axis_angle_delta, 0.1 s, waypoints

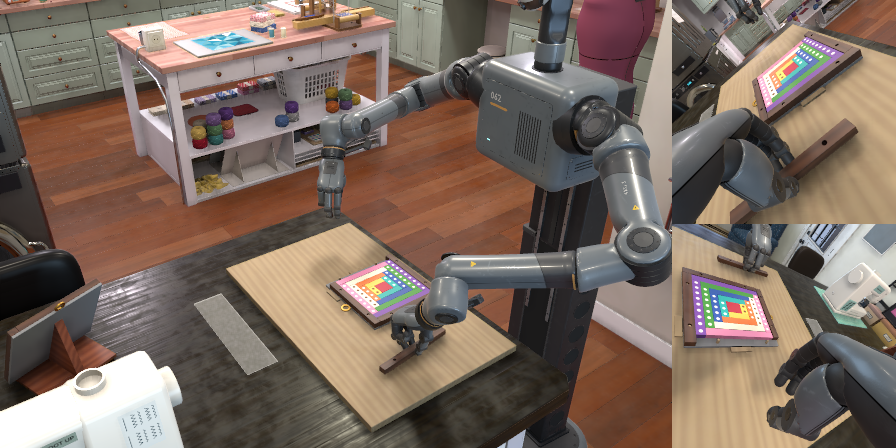R 440 -301 136, 0 0 -100, 64 77 0, 24, tips 17 27 123, 25 67 125, 6 67 124, -13 40 66. L 501 165 43, -1 0 -100, -14 99 0, 13, tips 17 -33 123, 25 -62 124, 6 -61 125, -13 -40 64. Base. Camera 1130 1016 997, -40 -76 -52, -88 48 -2

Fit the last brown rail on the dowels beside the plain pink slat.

right position: 0.0 -0.1 0.0; rotation: 0.45 0.43 0.78 0.2; gripper: 2.3; thumb: 0.0 0.1 0.0; index: 0.0 -0.1 0.0; middle: 0.0 -0.1 0.0; ring: 0.0 0.0 0.0
left position: 0.2 -0.7 0.9; rotation: -0.63 -0.03 0.77 0.7; gripper: 0.0; thumb: 0.1 -1.1 -0.3; index: 0.0 0.4 -0.1; middle: 0.0 0.5 -0.2; ring: 0.0 0.0 -0.2
base: 0.0 0.0 0.0
